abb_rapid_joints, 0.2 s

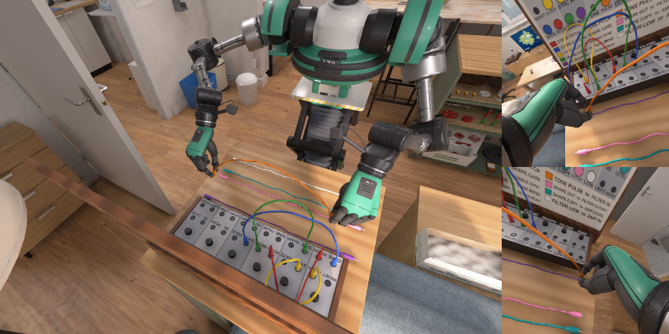R joints 61 61 -63 109 51 -61 64, 539 -212 121, 5 25 -97, 99 -16 0, 0, tips 13 37 125, 16 58 126, 6 44 66, -10 41 59, -22 41 53. L joints 31 26 -20 108 26 -84 40, 545 155 125, 5 -27 -96, -99 -13 -2, 0, tips 13 -36 125, 16 -57 126, 7 -45 66, -10 -42 59, -21 -41 53. Torso joints 337. Base. Camera 877 145 635, -57 -37 -73, -46 88 -8
T_ROB_R: MoveAbsJ [60.8,61.4,-63.4,108.9,51.5,-60.7,63.5], vmax, fine, tool0;
T_ROB_R: g_MoveTo 0.0;
T_ROB_R: Set_thumb [13.2,36.6,124.6];
T_ROB_R: Set_index [15.9,57.5,125.8];
T_ROB_R: Set_middle [6.4,44.4,66.4];
T_ROB_R: Set_ring [-9.9,41.3,58.8];
T_ROB_R: Set_little [-21.7,40.6,53.3];
T_ROB_L: MoveAbsJ [30.5,25.8,-19.9,108.3,26.2,-84.1,40.4], vmax, fine, tool0;
T_ROB_L: g_MoveTo 0.0;
T_ROB_L: Set_thumb [13.2,-35.6,125.0];
T_ROB_L: Set_index [16.3,-56.5,126.1];
T_ROB_L: Set_middle [6.6,-44.6,65.9];
T_ROB_L: Set_ring [-10.0,-42.1,58.7];
T_ROB_L: Set_little [-21.3,-40.8,53.4];
Set_torso [336.8];
Set_base [0.0,0.0,0.0];

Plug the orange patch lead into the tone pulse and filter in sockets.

T_ROB_R: MoveAbsJ [59.9,61.8,-60.7,106.5,60.5,-57.8,63.2], vmax, fine, tool0;
T_ROB_R: Set_thumb [14.7,43.2,122.9];
T_ROB_R: Set_index [16.8,51.0,123.6];
T_ROB_R: Set_middle [6.3,44.4,66.1];
T_ROB_R: Set_ring [-10.0,41.3,58.9];
T_ROB_R: Set_little [-21.6,40.1,53.8];
T_ROB_L: MoveAbsJ [31.2,22.7,-16.6,106.3,31.3,-85.2,42.9], vmax, fine, tool0;
T_ROB_L: Set_thumb [14.9,-43.1,122.9];
T_ROB_L: Set_index [17.2,-49.6,123.9];
T_ROB_L: Set_middle [6.6,-44.6,66.0];
T_ROB_L: Set_ring [-10.5,-42.3,57.8];
T_ROB_L: Set_little [-21.3,-41.2,53.0];
Set_base [0.0,-0.2,0.0];
